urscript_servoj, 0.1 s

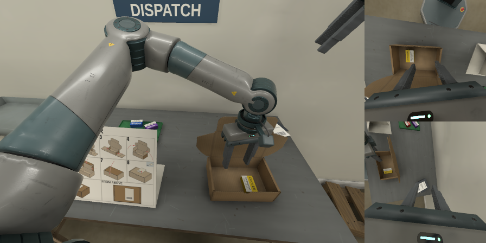R joints 111 22 -69 45 -85 103 -63, 783 -201 504, 24 32 -92, 97 0 25, 44. L joints 109 12 -106 109 -77 73 -56, 501 -32 179, 1 -1 -100, -52 86 -1, 66. Torso joints 685. Base. Head 20 39. Camera 137 29 621, 73 27 -63, 35 -94 0
servoj([1.9433, 0.3785, -1.2092, 0.7801, -1.4834, 1.7977, -1.1022]) # right
rq_move(168) # right
servoj([1.9009, 0.2078, -1.8476, 1.9079, -1.3406, 1.2701, -0.9750]) # left
rq_move(123) # left
set_torso([0.685])
set_base([0.000, 0.000, 0.0000])
set_head([0.3570, 0.6808])

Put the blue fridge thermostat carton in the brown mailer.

servoj([1.9438, 0.3778, -1.2096, 0.7782, -1.4838, 1.7980, -1.1030]) # right
servoj([2.0028, 0.3971, -1.8316, 2.0556, -1.2543, 1.3180, -0.8178]) # left
set_base([0.000, 0.000, 0.0002])
